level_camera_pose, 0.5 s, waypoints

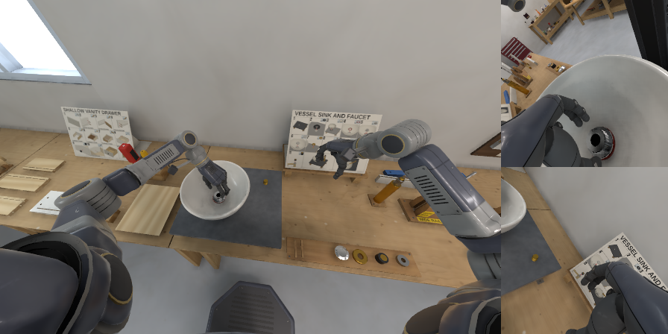R 267 436 376, 0 100 0, -36 0 93, 70, tips 15 4 125, 23 89 126, 6 89 125, -10 40 66, -21 39 60. L -143 599 383, 0 100 0, -85 0 52, 54, tips 15 -12 124, 24 -81 125, 6 -81 126, -10 -40 66, -21 -39 60. Base. Camera 1539, 0 76 65, 100 0 0
R567609344500600500464500593070t500500500i500500500m500500500r500500500l500500500 L464650346500600500415500552054t500500500i500500500m500500500r500500500l500500500 B500500500

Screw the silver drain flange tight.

L465658346500600500415500552054i501500500m500501500l499500500
